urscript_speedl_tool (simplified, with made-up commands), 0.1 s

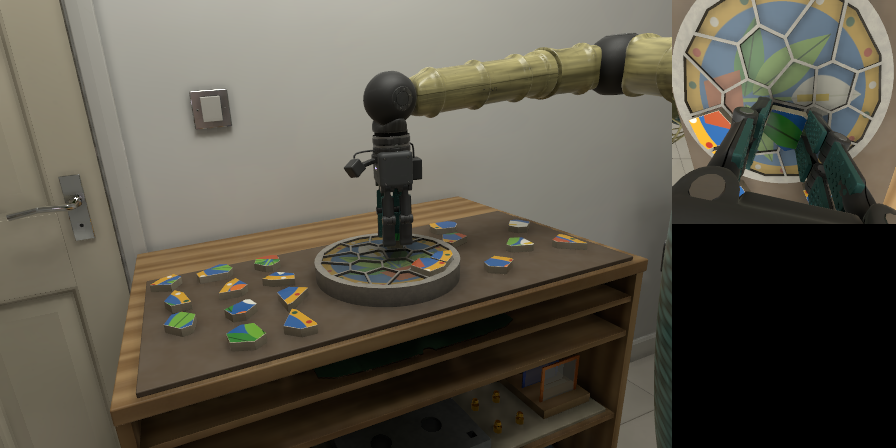R 86 257 747, 0 100 0, -7 0 100, 39. Base. Camera 343, -2 30 95, 100 7 0

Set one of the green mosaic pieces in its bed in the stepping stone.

speedl(in_tool([-0.014, -0.001, 0.017, 0.00, 0.00, -0.05]), a=5)
rq_move(183)
set_base([0.000, 0.000, 0.00])
